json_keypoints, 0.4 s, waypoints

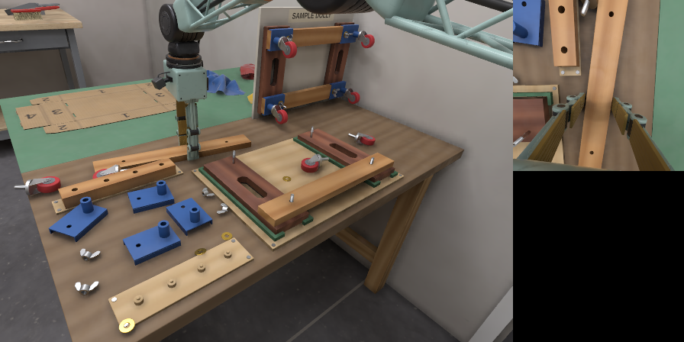R 1123 34 830, 0 0 -100, 99 -16 0, 66. Base. Camera 358 417 1297, 64 -55 -54, -62 -78 7
{"arm": {"points": [1123.5, 33.5, 949.6, 1081.0, 40.4, 829.7, 1166.0, 26.7, 829.6]}, "base": [0.0, 0.0, 0.000]}

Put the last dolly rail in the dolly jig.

{"arm": {"points": [1123.6, 33.6, 949.5, 1091.2, 38.8, 829.5, 1155.9, 28.4, 829.5]}, "base": [0.0, -0.1, 0.000]}
